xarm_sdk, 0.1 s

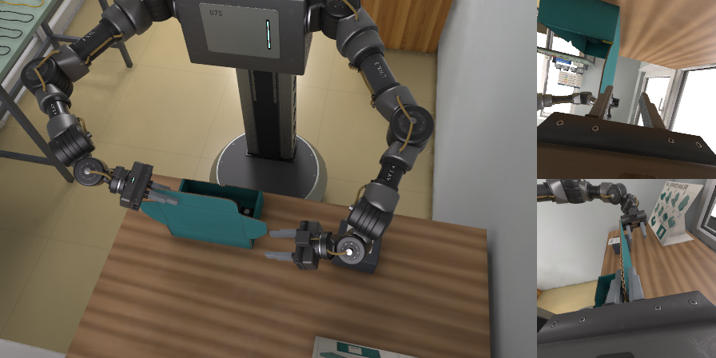R 599 -77 257, -1 94 -34, 100 1 0, 8. L 648 182 183, 0 -94 -34, 100 0 0, 46. Base. Camera 1086 312 1239, -50 -14 -85, -20 98 -5
right.set_servo_cartesian([598.8, -76.9, 256.9, -179.6, -70.0, 90.1])
right.set_gripper_position(66)
left.set_servo_cartesian([647.7, 182.3, 182.6, -179.8, 69.9, 90.2])
left.set_gripper_position(359)
base.move(0.0, 0.0, 0.0)

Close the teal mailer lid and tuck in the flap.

right.set_servo_cartesian([598.9, -76.4, 257.0, -179.6, -70.0, 90.1])
right.set_gripper_position(3)
left.set_servo_cartesian([647.8, 182.7, 182.4, -179.9, 69.9, 90.2])
base.move(-0.2, 0.0, 0.0)
